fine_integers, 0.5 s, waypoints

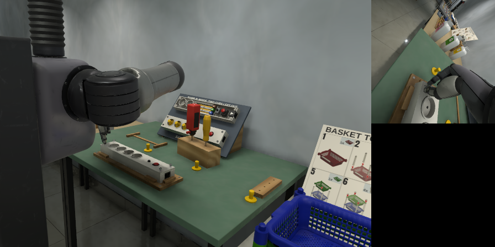R 436 224 68, 3 -5 -100, 57 82 -3, 0, tips 12 30 105, 13 48 106, 5 37 60, -9 35 53. Base. Camera -343 -532 433, 86 43 -26, 46 -89 5
43563,22399,6786,9163,29564,-649,0,1233,3008,10480,1323,4800,10612,543,3700,5987,-860,3452,5335,0,0,0

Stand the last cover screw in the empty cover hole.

43545,22396,6603,9268,29875,12,0,1333,3223,10375,1326,4588,10508,541,3698,6030,-858,3454,5325,6,19,0
